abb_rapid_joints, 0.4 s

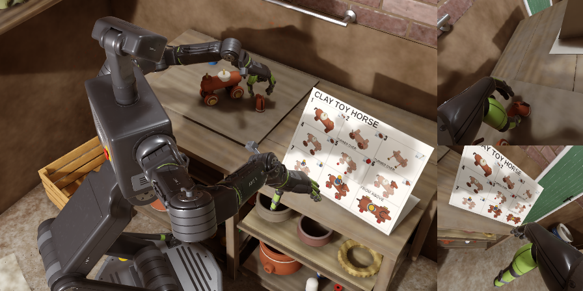R joints 19 118 -24 138 77 -42 52, 354 -348 197, 0 0 -100, 100 0 0, 96, tips 15 -12 123, 21 106 124, 4 106 125, -13 107 122, -28 104 102. L joints 52 45 -47 101 48 -75 31, 554 219 100, 0 0 -100, -98 20 0, 44, tips 15 -17 125, 24 -76 125, 6 -76 125, -10 -40 66, -21 -39 59. Torso joints 351. Base. Camera -204 -1163 1359, 28 66 -70, 91 -41 -3
T_ROB_R: MoveAbsJ [19.2,118.3,-23.6,137.9,76.7,-41.6,52.4], vmax, fine, tool0;
T_ROB_R: g_MoveTo 96.0;
T_ROB_R: Set_thumb [15.0,-12.0,123.1];
T_ROB_R: Set_index [21.1,105.6,124.2];
T_ROB_R: Set_middle [3.9,106.3,125.3];
T_ROB_R: Set_ring [-12.5,106.7,121.6];
T_ROB_R: Set_little [-28.1,104.4,102.2];
T_ROB_L: MoveAbsJ [52.2,45.0,-47.3,101.3,47.6,-75.1,30.6], vmax, fine, tool0;
T_ROB_L: g_MoveTo 44.3;
T_ROB_L: Set_thumb [14.8,-16.9,124.5];
T_ROB_L: Set_index [23.9,-76.1,125.2];
T_ROB_L: Set_middle [6.1,-76.4,125.1];
T_ROB_L: Set_ring [-9.8,-40.4,66.2];
T_ROB_L: Set_little [-21.3,-39.4,59.2];
Set_torso [350.9];
Set_base [0.0,0.0,0.0];

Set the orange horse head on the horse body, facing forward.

T_ROB_L: MoveAbsJ [48.4,44.6,-48.3,99.9,44.6,-70.7,30.7], vmax, fine, tool0;
T_ROB_L: g_MoveTo 44.2;
T_ROB_L: Set_thumb [14.7,-17.5,124.5];
T_ROB_L: Set_index [23.9,-75.5,125.2];
T_ROB_L: Set_middle [6.1,-76.5,125.0];
T_ROB_L: Set_ring [-9.8,-40.4,66.3];
T_ROB_L: Set_little [-21.1,-39.4,59.3];
Set_base [0.1,-0.1,0.0];
